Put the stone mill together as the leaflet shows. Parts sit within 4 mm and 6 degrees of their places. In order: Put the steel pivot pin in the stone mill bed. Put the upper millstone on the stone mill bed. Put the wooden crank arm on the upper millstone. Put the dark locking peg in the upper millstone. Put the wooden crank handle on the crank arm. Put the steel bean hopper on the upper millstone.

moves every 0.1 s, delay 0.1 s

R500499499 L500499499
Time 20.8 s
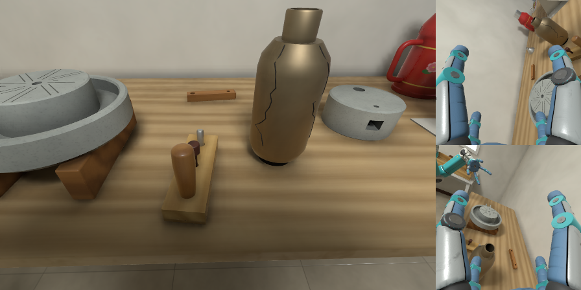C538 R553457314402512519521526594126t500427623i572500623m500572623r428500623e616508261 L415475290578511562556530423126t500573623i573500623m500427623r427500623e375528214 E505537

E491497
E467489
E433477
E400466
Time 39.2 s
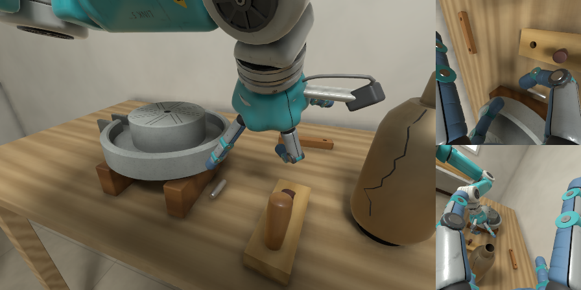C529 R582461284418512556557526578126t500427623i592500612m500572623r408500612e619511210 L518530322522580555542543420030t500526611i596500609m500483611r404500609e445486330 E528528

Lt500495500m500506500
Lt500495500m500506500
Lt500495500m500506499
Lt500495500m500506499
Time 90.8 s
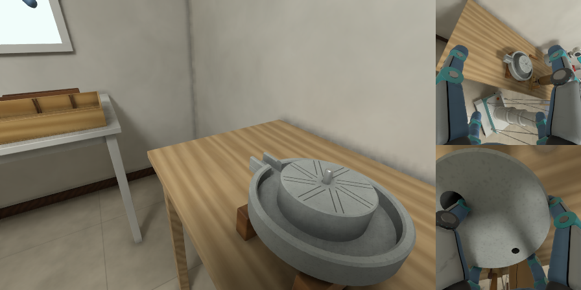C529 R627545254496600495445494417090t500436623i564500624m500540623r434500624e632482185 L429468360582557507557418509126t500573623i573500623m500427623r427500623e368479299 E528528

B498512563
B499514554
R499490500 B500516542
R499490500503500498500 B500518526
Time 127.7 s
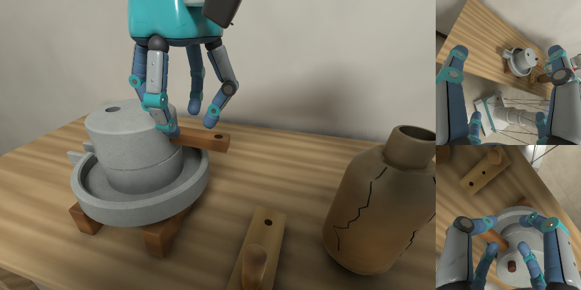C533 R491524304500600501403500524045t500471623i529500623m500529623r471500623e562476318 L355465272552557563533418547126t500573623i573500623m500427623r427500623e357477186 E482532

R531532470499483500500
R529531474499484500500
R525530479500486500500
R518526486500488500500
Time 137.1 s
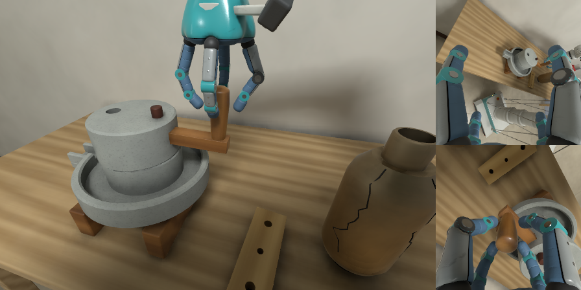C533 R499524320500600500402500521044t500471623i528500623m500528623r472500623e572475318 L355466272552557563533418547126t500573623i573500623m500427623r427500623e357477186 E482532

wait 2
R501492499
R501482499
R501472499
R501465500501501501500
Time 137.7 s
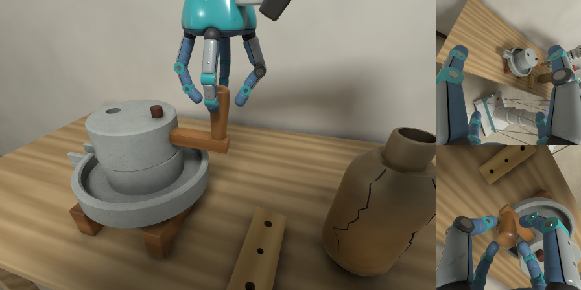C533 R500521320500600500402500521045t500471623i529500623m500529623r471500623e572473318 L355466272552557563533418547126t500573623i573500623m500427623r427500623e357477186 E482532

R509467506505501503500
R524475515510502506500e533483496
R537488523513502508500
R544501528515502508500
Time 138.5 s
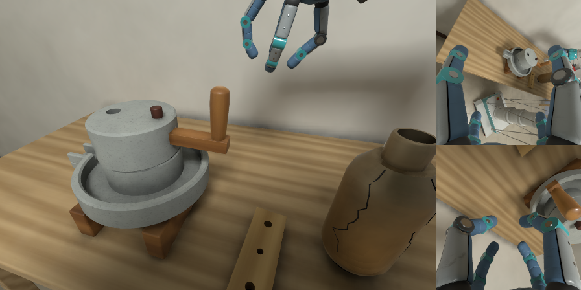C533 R523512336487595529405479523045t500471623i529500623m500529623r471500623e601468311 L355466272552557563533418547126t500573623i573500623m500427623r427500623e357477186 E482532

R545522525510503501500
R544522524507504499500
R544523523505504498500
R545523523503503497500
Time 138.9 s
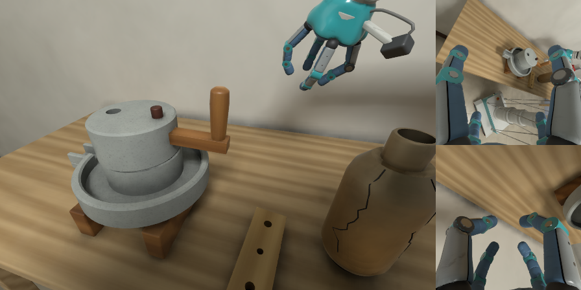C533 R542522347487589543406475524045t500471623i529500623m500529623r471500623e617470301 L355466272552557563533418546126t500573623i573500623m500427623r427500623e357477186 E482532

R546522522501503497500
R546522521499504497500e514496487
R546522519496504496500
R547521518493503496500
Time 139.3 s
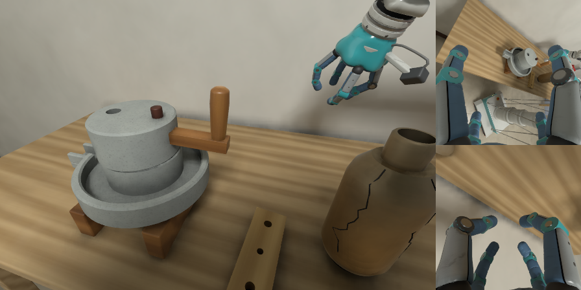C533 R562532357493589545406479528045t500471623i529500623m500529623r471500623e625470294 L355466272552557563533418546126t500573623i573500623m500427623r427500623e357477186 E482532

R549521516491503497500
R550521514489503497500
R549520511487503498500
R550520508485503499500
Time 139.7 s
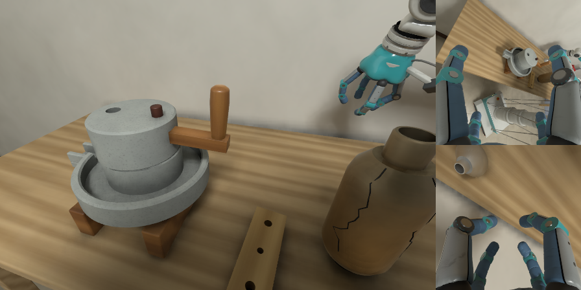C533 R583542363500594534407488535045t500471623i529500623m500529623r471500623e627470291 L355466272552557563533418547126t500573623i573500623m500427623r427500623e357477186 E482532

R548520504485502499500
R544520498485502500500
R533521495487502501500
R520521494489501501500
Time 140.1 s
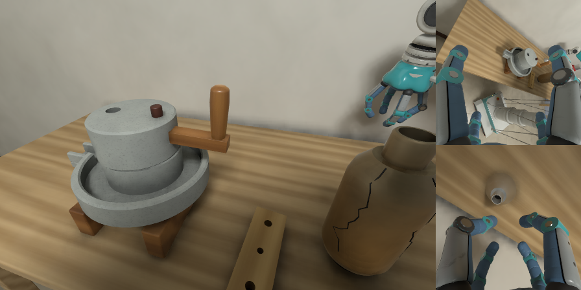C533 R604551364501599512408497540045t500471623i529500623m500529623r471500623e625475293 L355466272552557563533418546126t500573623i573500623m500427623r427500623e357477186 E482532

R509516496493501501500
R503507498
R501501499499500500500
hold
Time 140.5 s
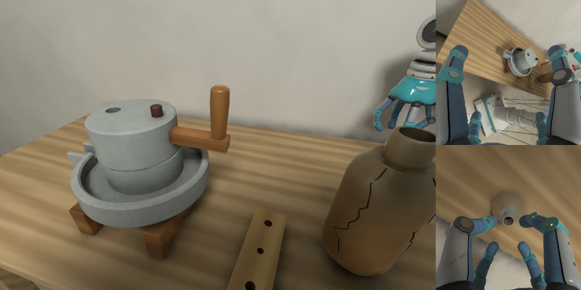C533 R609558362500600500409500542045t500471623i529500623m500529623r471500623e622479295 L355466272552557563533418547126t500573623i573500623m500427623r427500623e357477186 E482532

hold
hold
R501510498t500502499i498500499m500497499r503500499
R501521496t500507498i490500497m500489497r511500497
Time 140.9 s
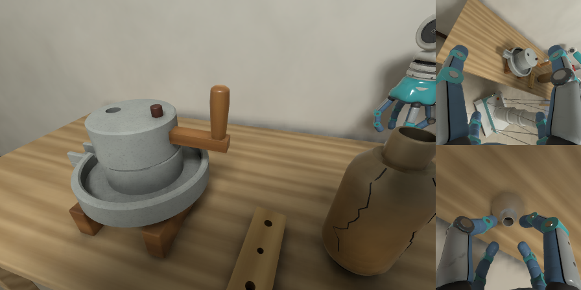C533 R609559362500600500409500541045t500471623i529500623m500529623r471500623e622480296 L355466272552557563533418547126t500573623i573500623m500427623r427500623e357477186 E482532

R500523496t500502499i497500499m500497499r503500499
R500517499t500507498i490500497m500489496r511500496
R500509499t500500501i501500501m500500501r500500501
Rt500504499i494500499m500493498r507500498
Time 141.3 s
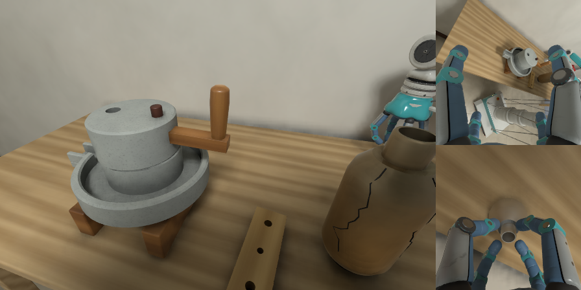C533 R610568361500600500409500541031t500477621i521500620m500520620r479500620e621484296 L355466272552557563533418547126t500573623i573500623m500427623r427500623e357477186 E482532

Rt500496502i506500503m500507503r493500503
Ri505500502
Rt500501501i500500502m500501502r499500502
Rm500497501r503500501
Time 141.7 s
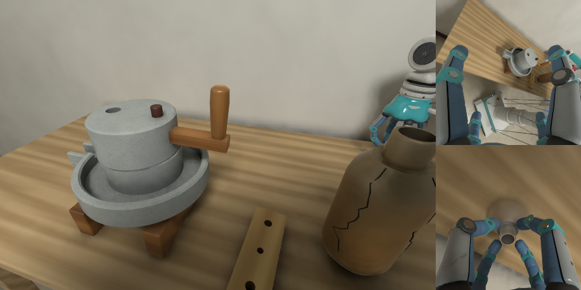C533 R610568361500600500409500541037t500474623i525500623m500524623r476500623e620485296 L355466272552557563533418547126t500573623i573500623m500427623r427500623e357477186 E482532

Rt500505500
Rt500504500i495500500m500495500r505500500
Rt500504501i495500500m500495500r505500500
R501499500t500504500i495500500m500494500r505500500
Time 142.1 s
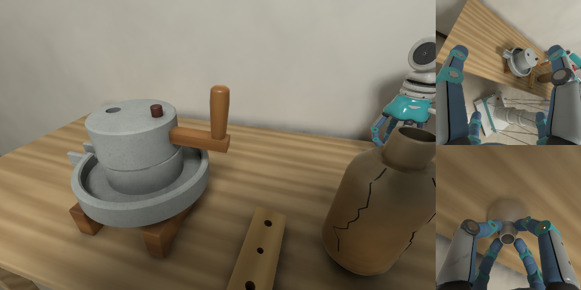C533 R610568361500600500409500541027t500480623i520500623m500520623r480500623e620485296 L355466272552557563533418547126t500573623i573500623m500427623r427500623e357477186 E482532

Rt500505500i495500500m500495500r505500500
Rt500505500i495500500m500494500r506500500
Rt500499500i499500500m500499500r506500500
Rt500504498i493500497m500493497r506500497
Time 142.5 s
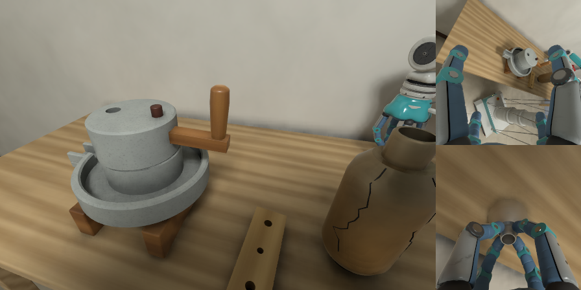C533 R610568361500600500409500541019t500483624i516500624m500516624r485500624e620485296 L355466272552557563533418546126t500573623i573500623m500427623r427500623e357477186 E482532

Rt500510494i485500491m500484491r514500491
Rt500516491i477500486m500477486r521500486
Ri477500486m500477486r522500486
Rr521500487
hold
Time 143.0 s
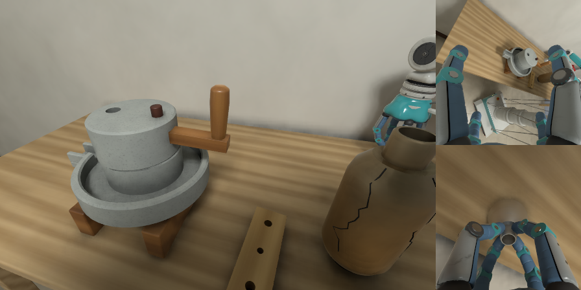C533 R610568361500600500409500541016t500485622i515500623m500514623r486500623e620485296 L355466272552557563533418547126t500573623i573500623m500427623r427500623e357477186 E482532

hold
R500488499 Lt500491500i490500501m500508500r509500501
R499476499 L502499500t500488500i487500501m500512500r513500501
R497468499500500502500e507480497 L510501504499502498500t500489499i488500500r512500500
R493465497499499505500 L520504509498503496500t500492499i490500499m500510499r510500499
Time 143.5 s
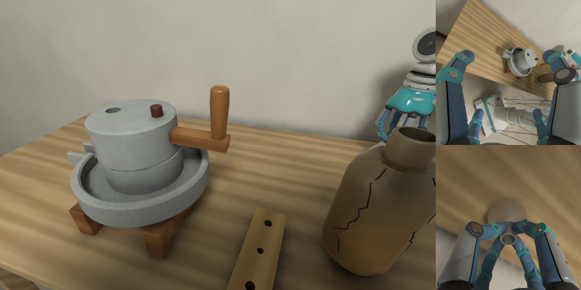C533 R609562361500600500409500541016t500485622i515500623m500514623r486500623e622483295 L356466272552557563533418547113t500563624i563500624m500437624r437500624e357477186 E482532

R481464495499498510500 L529507515497504494500t500494499i497500499m500503499r503500499
R469466491499498515500 L536509519496506492500t500495500i496500500m500504500r504500500
R461468489499497517500 L541510522496507491500t500502501i497500500m500503500r503500500
R458470488499497517500 L544511524496507490500t500500501i489500500m500511500r511500500
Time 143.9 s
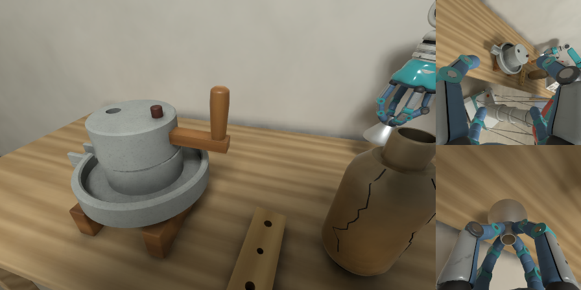C533 R599548359483599499409485540016t500485622i515500623m500514623r486500623e625475293 L369470279563555556529418549100t500556623i556500623m500443623r443500623e356479190 E482532

R458472487499497517500 L545512525496506490500t500498500i498500500m500502500r502500500
R457473487499498518500 L545512525497506490500t500496500i495500500m500505500r505500500
R456474488499498518500e502496498 L545512524497507490500i504500500m500497500r496500500
R456475488499498518500 L545512524497507490500t500499500r497500500
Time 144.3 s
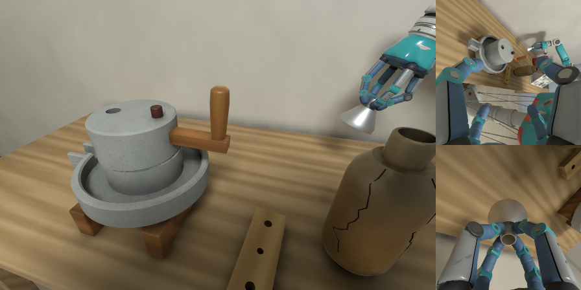C533 R580536354459591497415463537016t500485622i515500623m500514623r486500623e628473290 L389476290575548546521417551093t500555624i551500623m500449623r449500623e357485201 E482532

R455474487500497518500 L545513525497506490500
R456476486500498517500 L544513525497506490500
R455475487500498517500 L544513525497506490500
R455476487500498518500 L544513525497506490500
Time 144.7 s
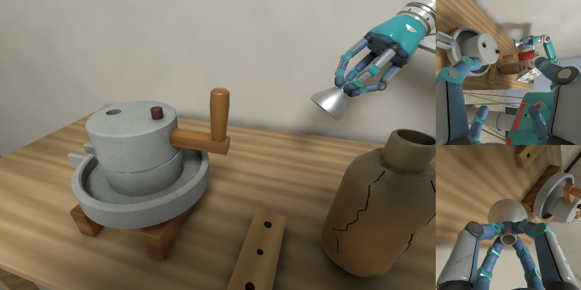C533 R560526349437578496426442534016t500485622i515500623m500514623r486500623e629473289 L408482301585538536514417554094t500554624i554500623m500446623r446500623e361494215 E482532

R455476488500498518500e497508503 L545513525497506490500
R455476487500498518500e496509504 L545513525497506490500
R455476487501498518500e494513505 L544513525497506489500
R455477487501499518500e492514507 L544513525497506489500
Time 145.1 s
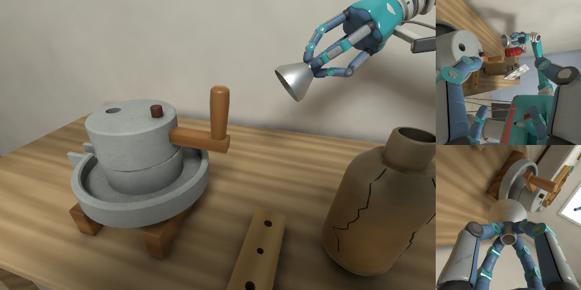C533 R539516344419559494443424532016t500485622i515500623m500514623r486500623e627476290 L428488312593525525507418557094t500554624i554500623m500446623r446500623e370502230 E482532

R455478487501499517500e490517508 L545513524498505489500
R455477487501499517500e487522509 L545513524498505490500
R455476487501499518500m501478486r521499487e485523509 L545511523498505490500
R456478487501499518500 L545511522498505489500
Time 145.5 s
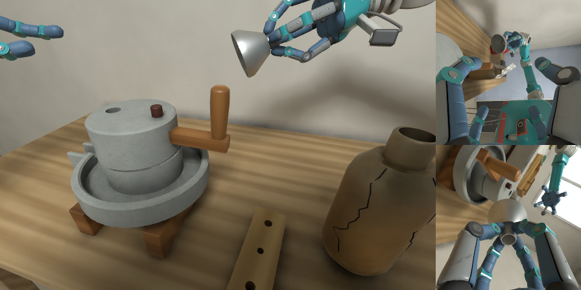C533 R519506339407536493463412530016t500485622i515500623m500514623r486500623e623483294 L447493322598511516499420560094t500554624i554500623m500446623r446500623e383509243 E482532

R458480488501499516500m501478486r521499487 L543509519498505489500
R463481489500500515500m501478486r521499487 L539506515498504491500
R470484491500500512500i477499486m501478486r521499487 L533503510498503493500
R478489493501500509500i477499486m501478486r521499487 L526500505499502495500
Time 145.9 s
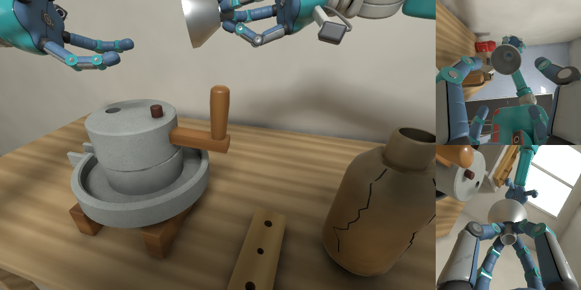C533 R501497335401514493485405529016t500485622i515500623m500514623r486500623e615494298 L465497330600496509491423563094t500554624i554500623m500446623r446500623e399513254 E482532

R488493496501500505500i477499486m502478486r521499487 L514499502500501497500
R496497497500500502500i478499486m502478486r521499487 L504499500
Ri478499486m502478486r521499487
Ri478499486m502478486r521499487
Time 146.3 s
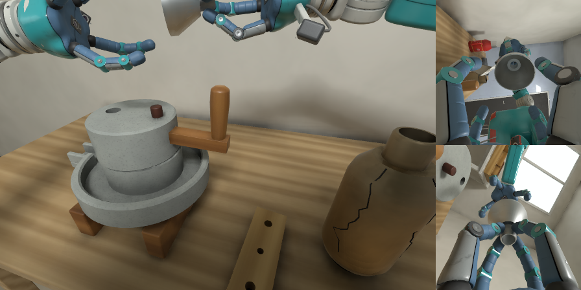C533 R497495333401508493491404528016t500485622i515500623m500514623r486500623e611498299 L470497331599492507489424564094t500554624i554500623m500446623r446500623e405514257 E482532

Ri478499487m502478487r521499488
Ri478499487m502478486r521499487
Ri478499487m502478486r521499487
R501499499i478499487m502478486r521499487 L499499499
Ri478499487m502478486r521499487
Ri478499487m502478486r521499487
Ri478499487m502478486r521499487
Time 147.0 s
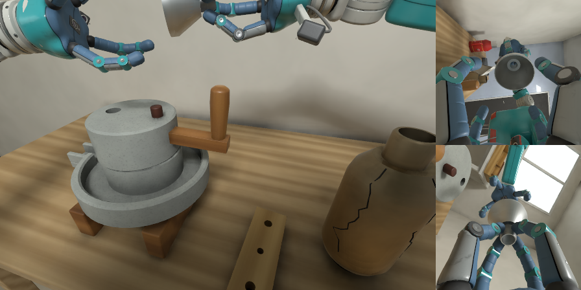C533 R497495333401508493490404528016t500485622i515500623m500514623r486500623e611498299 L469498331599493508489424564094t500554624i554500623m500446623r446500623e405514256 E482532

Ri478499487m502478486r521499487
Ri478499487m502478486r521499487 L505496499
Ri478499487m502478486r521499487 L514492501500499499500
Ri478499487m502478486r521499487 L520490502
Ri478499487m502478486r521499487 L522491501500499500500
Ri478499487m502478486r521499487 L519493501500499500500
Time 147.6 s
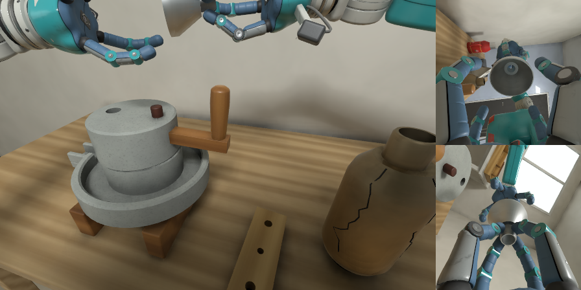C533 R497495333401508493490404528016t500485622i515500623m500514623r486500623e611498299 L474496332599492509488424564094t500554624i554500623m500446623r446500623e407513258 E482532

Ri478499487m502478486r521499487 L515496501
Ri478499487m502478486r521499487 L511498500
Ri478499487m502478486r521499487
Ri478499487m502478486r521499487
